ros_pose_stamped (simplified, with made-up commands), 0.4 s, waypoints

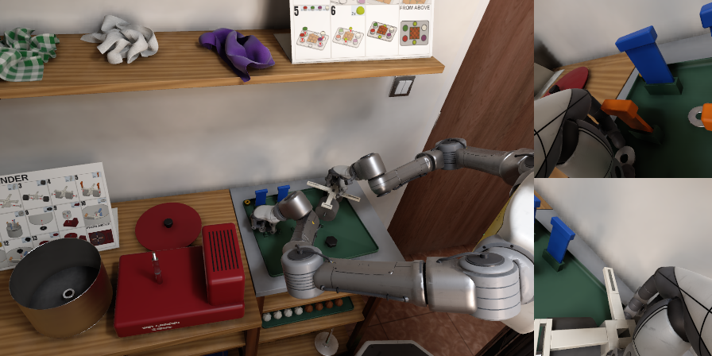R 629 -148 912, 1 4 -100, 96 -27 0, 18, tips 15 28 133, 17 77 135, 7 48 68, -11 46 60. L 739 128 827, 3 1 -100, -95 -32 -3, 11, tips 16 -31 122, 18 -69 123, 7 -47 75, -11 -44 67. Base. Camera 176 842 1915, 46 -58 -67, -74 -67 7
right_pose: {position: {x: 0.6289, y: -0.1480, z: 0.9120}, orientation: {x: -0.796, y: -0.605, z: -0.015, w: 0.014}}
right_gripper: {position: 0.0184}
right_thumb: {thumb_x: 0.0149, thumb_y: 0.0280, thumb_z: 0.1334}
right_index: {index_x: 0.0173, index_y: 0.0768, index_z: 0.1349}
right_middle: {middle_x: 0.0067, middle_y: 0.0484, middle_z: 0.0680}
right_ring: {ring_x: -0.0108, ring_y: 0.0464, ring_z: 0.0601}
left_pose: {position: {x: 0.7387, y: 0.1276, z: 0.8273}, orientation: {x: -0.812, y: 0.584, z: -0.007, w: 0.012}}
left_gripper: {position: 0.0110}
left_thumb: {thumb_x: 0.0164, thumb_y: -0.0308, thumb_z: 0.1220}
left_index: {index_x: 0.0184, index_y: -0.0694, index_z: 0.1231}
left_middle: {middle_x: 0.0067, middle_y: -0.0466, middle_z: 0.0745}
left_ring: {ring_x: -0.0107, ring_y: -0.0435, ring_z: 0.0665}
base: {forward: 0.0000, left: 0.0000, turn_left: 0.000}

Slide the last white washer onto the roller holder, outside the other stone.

right_pose: {position: {x: 0.6287, y: -0.1481, z: 0.9168}, orientation: {x: -0.796, y: -0.605, z: -0.016, w: 0.014}}
right_gripper: {position: 0.0035}
right_thumb: {thumb_x: 0.0159, thumb_y: 0.0680, thumb_z: 0.1154}
right_index: {index_x: 0.0232, index_y: 0.0337, index_z: 0.1159}
right_middle: {middle_x: 0.0067, middle_y: 0.0485, middle_z: 0.0680}
right_ring: {ring_x: -0.0108, ring_y: 0.0456, ring_z: 0.0607}
left_pose: {position: {x: 0.7382, y: 0.1283, z: 0.8277}, orientation: {x: -0.812, y: 0.584, z: -0.006, w: 0.011}}
left_gripper: {position: 0.0000}
left_thumb: {thumb_x: 0.0164, thumb_y: -0.0354, thumb_z: 0.1213}
left_index: {index_x: 0.0189, index_y: -0.0654, index_z: 0.1219}
left_middle: {middle_x: 0.0067, middle_y: -0.0466, middle_z: 0.0707}
left_ring: {ring_x: -0.0106, ring_y: -0.0445, ring_z: 0.0626}
